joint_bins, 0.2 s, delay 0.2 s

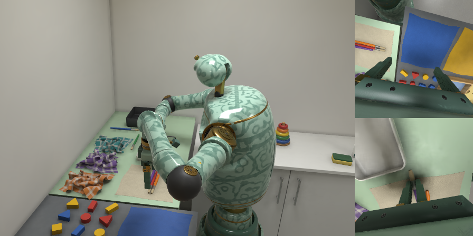R joints 84 26 -90 119 -145 111 146, 391 -63 16, 1 0 -100, -100 -1 -1, 12. L joints 130 79 -96 142 -112 121 -156, 329 296 203, 0 0 -100, -1 100 0, 110. Torso joints 227. Base. Camera 110 1235 857, 13 -91 -40, -99 -15 3

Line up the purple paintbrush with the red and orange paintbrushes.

131 125 130 128 130 132 129 21 128 128 128 128 128 128 128 255 128 128 128 128
